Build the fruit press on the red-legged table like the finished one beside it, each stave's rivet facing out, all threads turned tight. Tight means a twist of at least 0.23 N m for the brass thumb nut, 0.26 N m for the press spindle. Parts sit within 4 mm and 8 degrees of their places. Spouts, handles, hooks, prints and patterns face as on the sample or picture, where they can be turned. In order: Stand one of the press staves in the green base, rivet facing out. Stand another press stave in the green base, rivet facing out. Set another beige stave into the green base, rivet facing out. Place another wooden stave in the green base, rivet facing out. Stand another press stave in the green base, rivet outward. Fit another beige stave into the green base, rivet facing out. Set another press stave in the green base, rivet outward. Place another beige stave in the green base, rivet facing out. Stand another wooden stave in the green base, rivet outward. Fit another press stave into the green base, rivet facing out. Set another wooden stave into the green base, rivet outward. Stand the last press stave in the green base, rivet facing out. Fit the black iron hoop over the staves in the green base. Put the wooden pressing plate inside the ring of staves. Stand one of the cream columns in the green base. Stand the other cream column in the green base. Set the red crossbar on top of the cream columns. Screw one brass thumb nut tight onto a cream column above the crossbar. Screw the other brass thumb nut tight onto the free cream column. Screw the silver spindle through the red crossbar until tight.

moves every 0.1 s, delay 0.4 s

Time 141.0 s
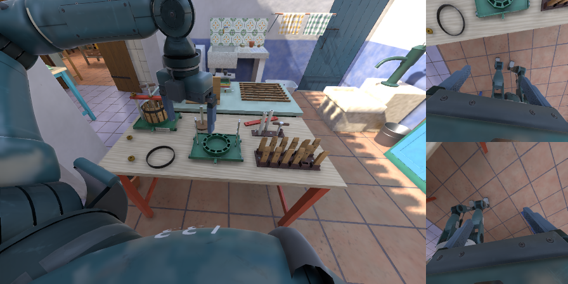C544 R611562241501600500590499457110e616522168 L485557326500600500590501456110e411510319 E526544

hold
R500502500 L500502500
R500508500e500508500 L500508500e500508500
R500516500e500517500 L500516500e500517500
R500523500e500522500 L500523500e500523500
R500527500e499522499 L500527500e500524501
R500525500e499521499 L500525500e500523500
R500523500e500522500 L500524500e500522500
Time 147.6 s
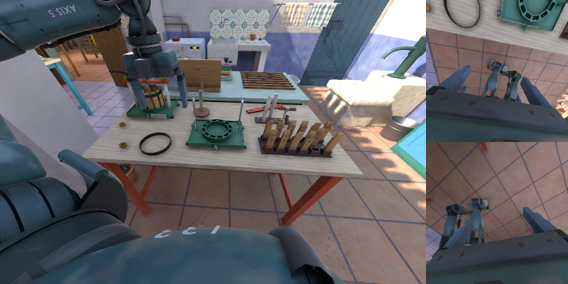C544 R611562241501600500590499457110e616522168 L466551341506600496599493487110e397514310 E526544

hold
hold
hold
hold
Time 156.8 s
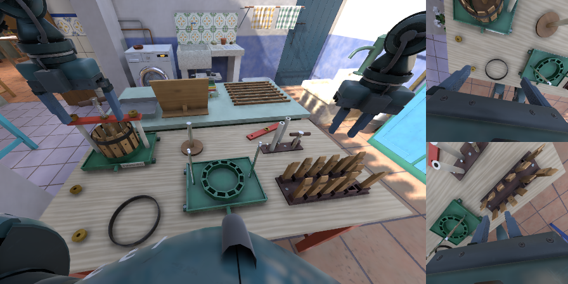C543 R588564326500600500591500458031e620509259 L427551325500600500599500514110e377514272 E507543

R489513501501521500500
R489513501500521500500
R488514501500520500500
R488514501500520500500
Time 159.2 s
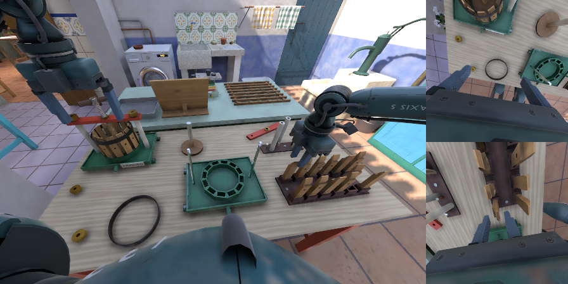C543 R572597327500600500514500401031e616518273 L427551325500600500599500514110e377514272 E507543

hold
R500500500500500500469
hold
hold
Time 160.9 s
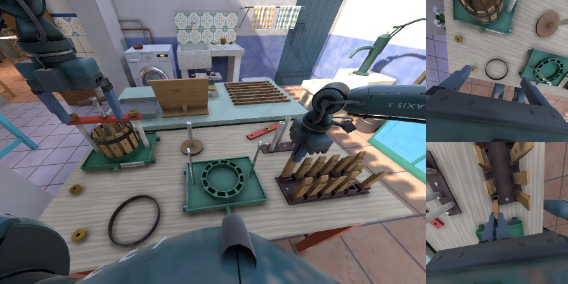C543 R569593329500600500510500401006e615519274 L427550325500600500599500514110e377514272 E507543

R460491509501519500500
R460490505500519500500
R459490501500519500500
R457490498500518500500
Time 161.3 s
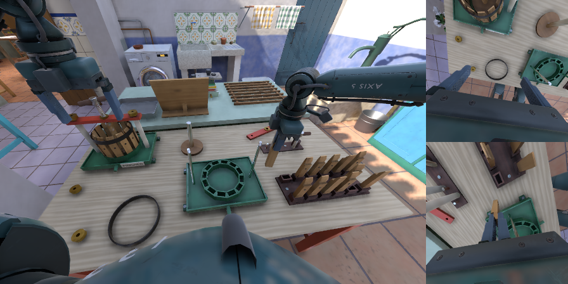C543 R555588336500600499489499401006e602515285 L427550325500600500599500514110e377513272 E507543

R456491496501517501500e468489509
R463494495500513501500
R473499496500509500500
R485504498500505500500
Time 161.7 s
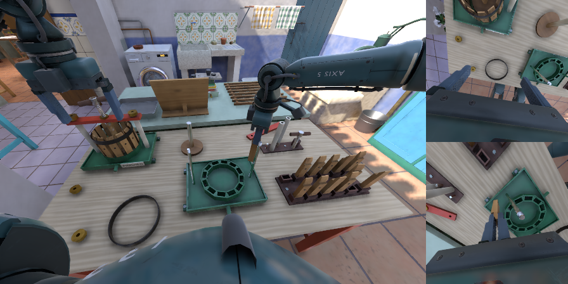C543 R538584340501600500461500408006e589512292 L427551325500600500599500514110e377514272 E507543

R493507499
R499508500
R500507500
R500504500
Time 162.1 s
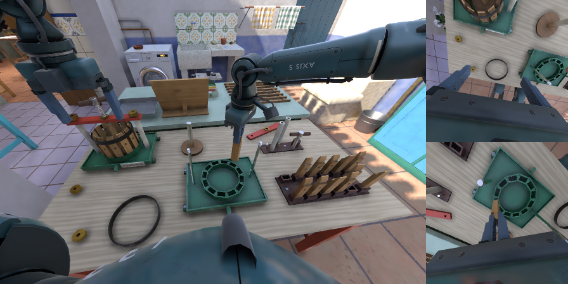C543 R521581339500600500441500419006e578509295 L427551325500600500599500514110e377514272 E507543

R500502500
hold
hold
hold
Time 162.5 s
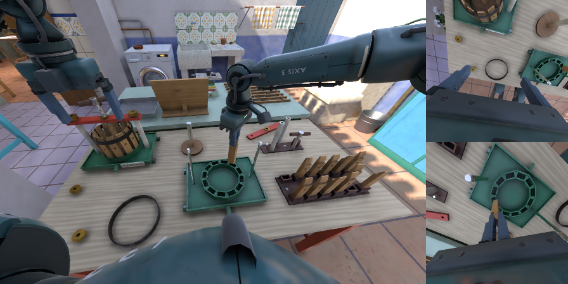C543 R519584338500600500440500420006e576510296 L427551325500600500599500514110e377514272 E507543

R501501500
R502503501
R502505502500501500500
R502505502500501499500
R502505502
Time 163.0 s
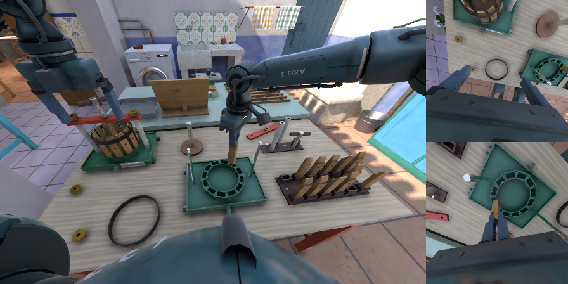C543 R519584338500600500440500420006e576510296 L427551325500600500599500514110e377514272 E507543

R502505502
R502505501501500500500
R501506500
R500506500
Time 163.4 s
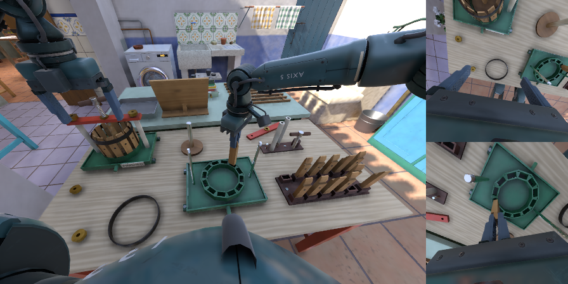C543 R520586339501600500439500421006e576511297 L427551325500600500599500514110e377514272 E507543

R500506500
R500506500
R500506500
R500506500
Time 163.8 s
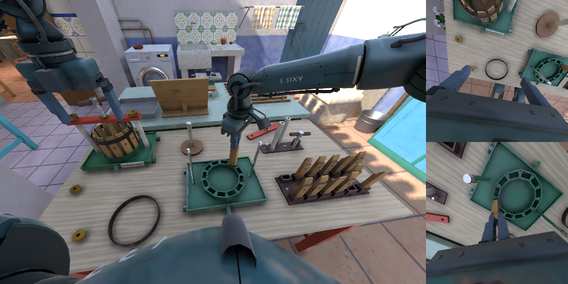C543 R520589339501600501439501421006e576512297 L427551325500600500599500514110e377514272 E507543

R500505500
R499505500
R499506500
R500506500
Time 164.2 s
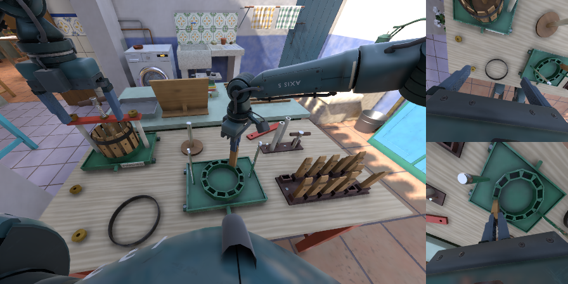C543 R520591340501600501439501421006e576513298 L427551325500600500599500514110e377514272 E507543

R500506500
R500505500
R500503500
hold
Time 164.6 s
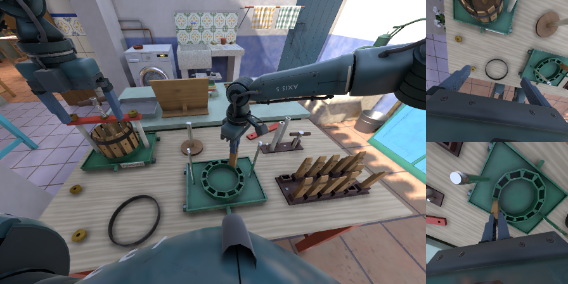C543 R520594339501600500439501421006e576515298 L427551325500600500599500514110e377514272 E507543

hold
R500500500500500500525
hold
hold
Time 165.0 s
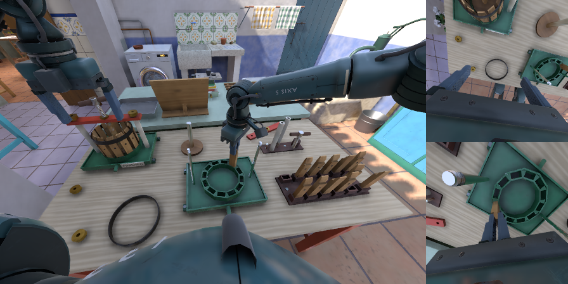C543 R520596339501600501439501421006e576516298 L427551325500600500599500514110e377514272 E507543

hold
hold
hold
R500497500
R500486500
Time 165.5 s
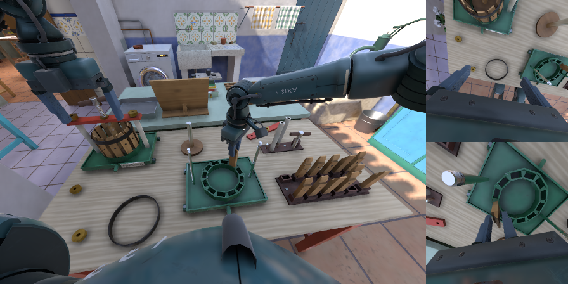C543 R520596339501600501439501421027e576516298 L427551325500600500599500514110e377514272 E507543

R500472500
R501460500500496500500
R505455499500492500500
R511458495500491500500e511480487
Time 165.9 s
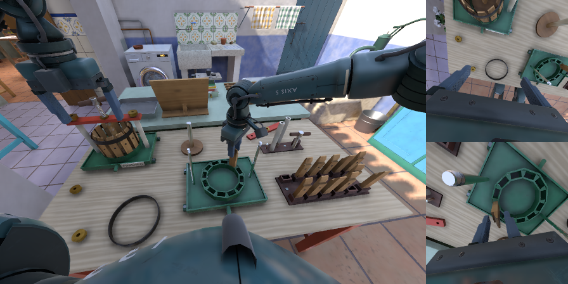C543 R520595339501600501439501421031e576515298 L427551325500600500599500514110e377514272 E507543

R519466490499490500500
R529477486499488500500
R538488482500487500500
R545497479500485500500
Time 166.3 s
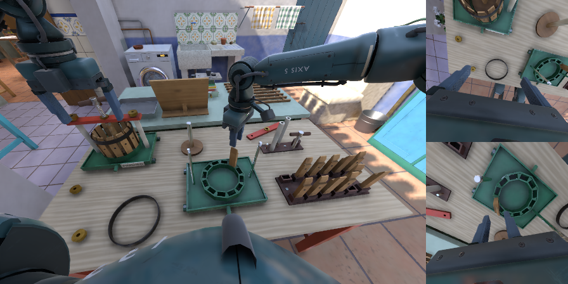C543 R521580339501600501444501417031e578509295 L427551325500600500599500514110e377514272 E507543

R548503476499483500500
R550506475499482500500e544508470
R550507475500482500500e542509466
R550507475500483500500
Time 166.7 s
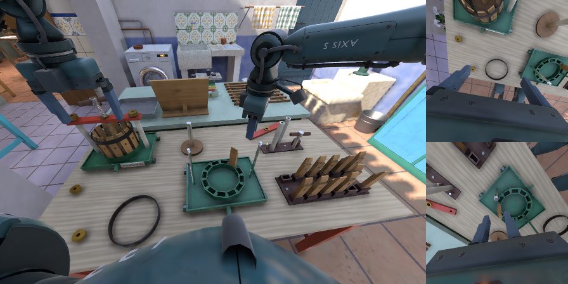C543 R532569333501600501458501409031e590504288 L427551325500600500599500514110e377514272 E507543

R548509476499484500500
R543514479499486499500
R537520482499488499500
R527524486499490500500
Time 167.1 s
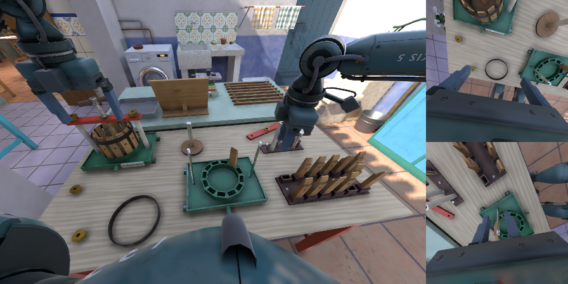C543 R553572322500600501483501401031e609508275 L427551325500600500599500514110e377514272 E507543

R517526491499492500500
R508524496500495499500e504507496
R503519499500497499500
R501512500
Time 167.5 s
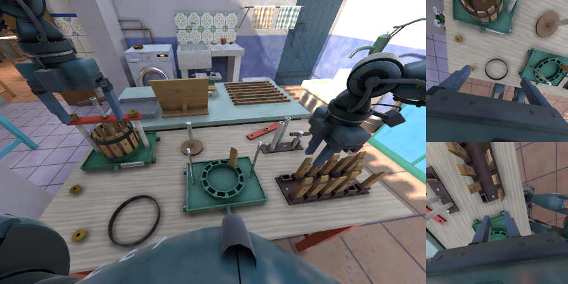C543 R571578313500600501505501400031e623516260 L427551325500600500599500514110e377514272 E507543

R500508500
R500504500
R500502500
R500501500
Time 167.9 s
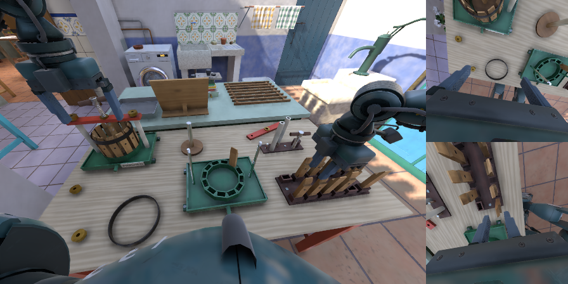C543 R576587310500600500513500401031e626521257 L427551325500600500599500514110e377514272 E507543

hold
hold
R500501500
R499509500
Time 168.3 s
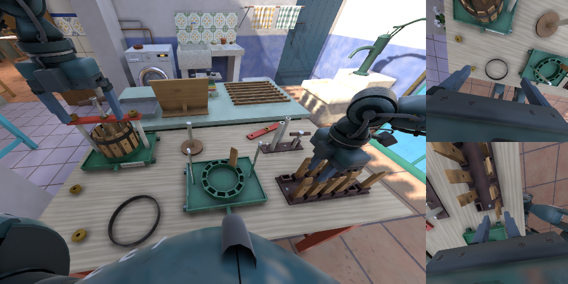C543 R576590310500600500514500401031e626521258 L427550325500600500599500514110e377514272 E507543

R498518499
R499523499500499501500
R499524500
R500518500
R500509500500500500469
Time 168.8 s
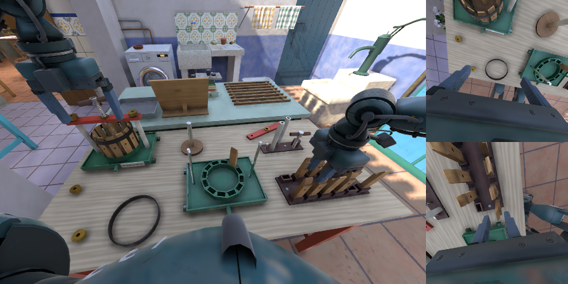C543 R576590310500600500513500401031e626522258 L427550325500600500599500514110e377514272 E507543

R500503500
hold
hold
hold
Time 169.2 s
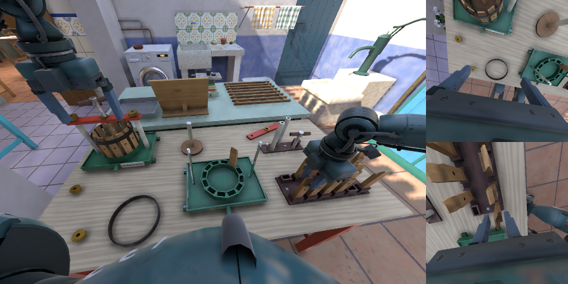C543 R575600310500600500514500401031e626525260 L427550325500600500599500514110e377514272 E507543

hold
hold
hold
R500497500
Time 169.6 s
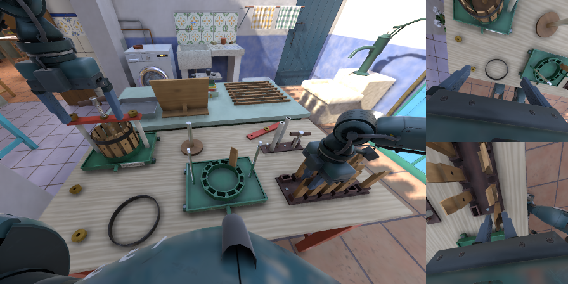C543 R575601310500600500514500401018e626526260 L427550325500600500599500514110e377514272 E507543

R500486500
R499474500500499500500e499488496
R493467499500492500500
R485466498500484499500
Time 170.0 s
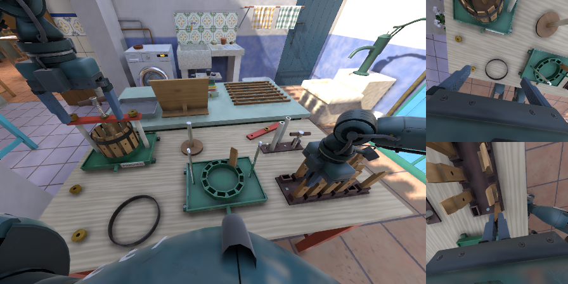C543 R575601310500600500514500401006e626526260 L427550325500600500599500514110e377514272 E507543

R476472497500479500500
R470478496500477500500
R467484495499476500500
R467487496499476500500
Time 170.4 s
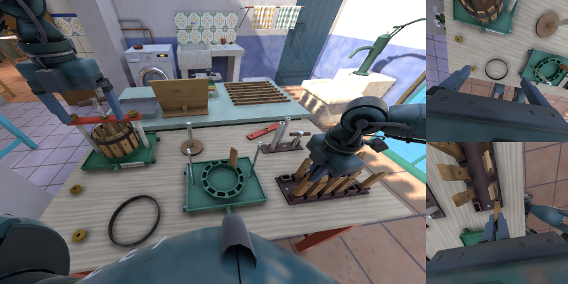C543 R574592310499600500519500402006e626522259 L427551325500600500599500514110e377514272 E507543

R468490498500476501500e483488518
R469491500500476501500
R470491503500476501500
R471490506500476500500
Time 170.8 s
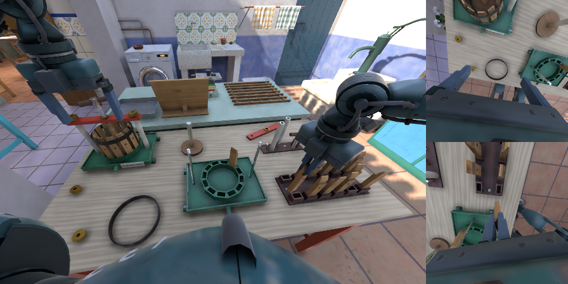C543 R563582309500600500550500413006e621517264 L427551325500600500599500514110e377514272 E507543

R473490510500476500500
R474491514500476501500
R476491518500476501500
R479491521500476500500e477497518
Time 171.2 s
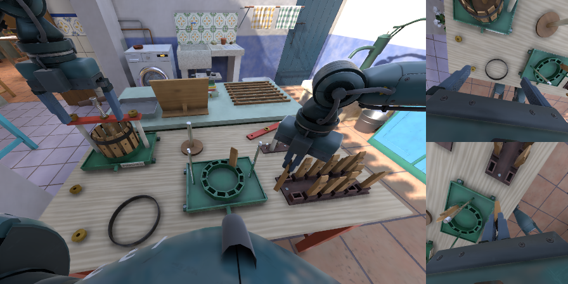C543 R549578309500600500577500436006e613512273 L427551325500600500599500514110e377514272 E507543

R480491523500475500500e477498517
R481493525500476500500e479501516
R483497525500478501500e479505516
R485502524500480500500e481506515
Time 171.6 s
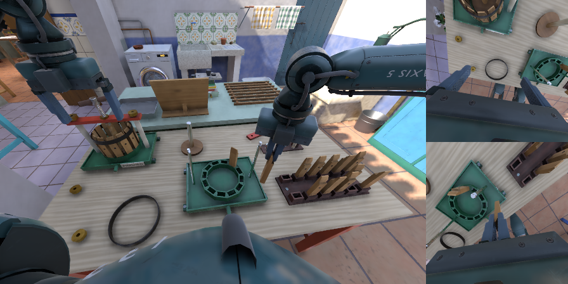C543 R540574313500600500593500463006e604511281 L427551325500600500599500514110e377514272 E507543

R487509520500482500500
R488515517501483500500
R491522512501484501500
R494525508500485501500
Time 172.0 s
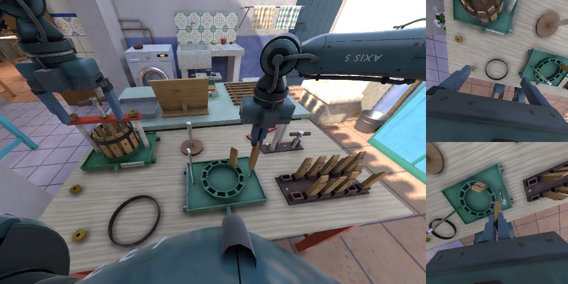C543 R531570325500600500600500501006e595511288 L427551325500600500599500514110e377514272 E507543

R498524504500489500500
R499521502500493500500
R500514500
R500508500500499500500
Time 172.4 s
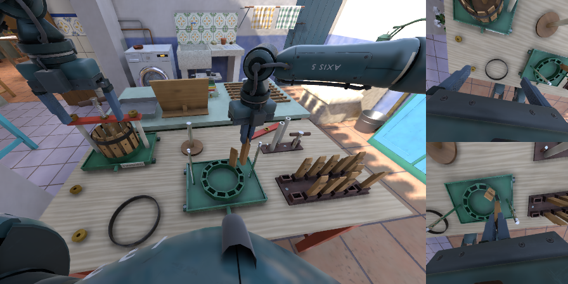C543 R526577332500600500596500527006e589516294 L427551325500600500599500514110e377514272 E507543

R500504500
R500503500
hold
hold
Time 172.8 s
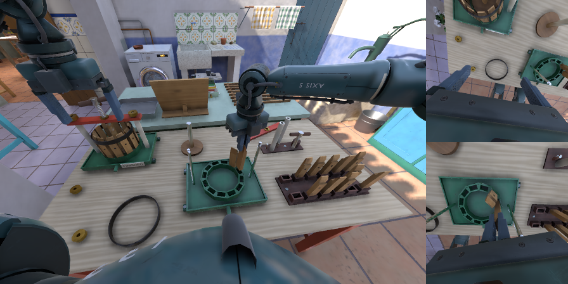C543 R525585334500600500593500538006e588521296 L427551325500600500599500514110e377514272 E507543

hold
R500500499
R500502499500500499500
R500504500
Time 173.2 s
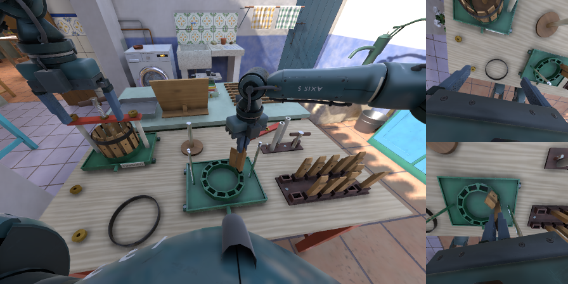C543 R525587334500600500592500538006e588522296 L427551325500600500599500514110e377514272 E507543

R500506500
R500506500
R500506500
R500506500
R500506500
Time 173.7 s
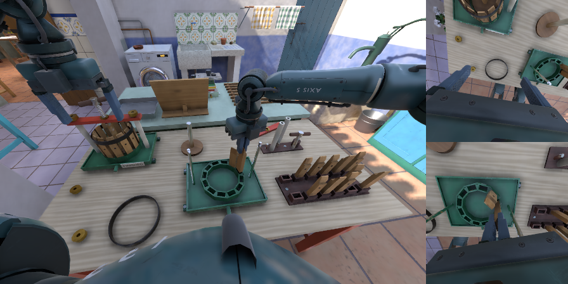C543 R525588333501600500593499538006e588522296 L427551325500600500599500514110e377514272 E507543

R500506500
R500506500
R500506500
R500506499
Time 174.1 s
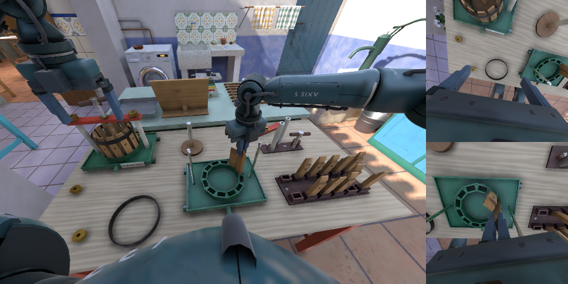C543 R525591334501600500593499538006e588524297 L427551325500600500599500514110e377514272 E507543

R500505499
R500506500
R500506500e499500500
R500504500
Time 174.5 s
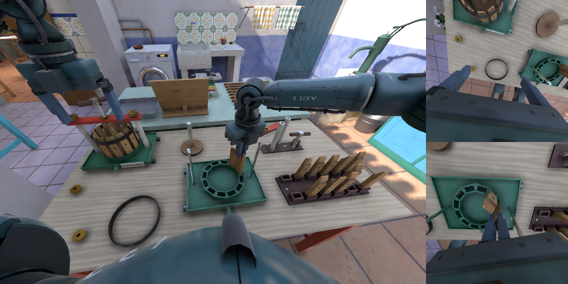C543 R525593334501600500593499538006e588525297 L427551325500600500599500514110e377514272 E507543

hold
hold
hold
R500500500500500500525
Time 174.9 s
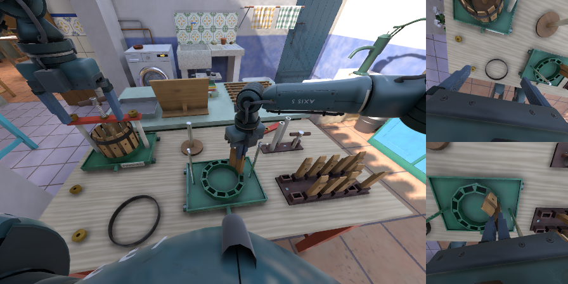C543 R525595333501600500593499538006e588525297 L427551325500600500599500514110e377513272 E507543

hold
hold
hold
hold
hold
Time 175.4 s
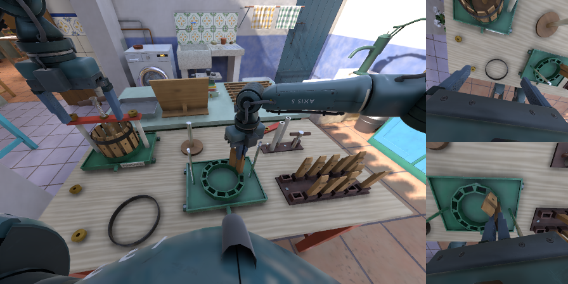C543 R525595333501600500592499538011e587525297 L427550325500600500599500514110e377514272 E507543

R500494500
R500483500
R503477501500502500500
R508480504500505500500
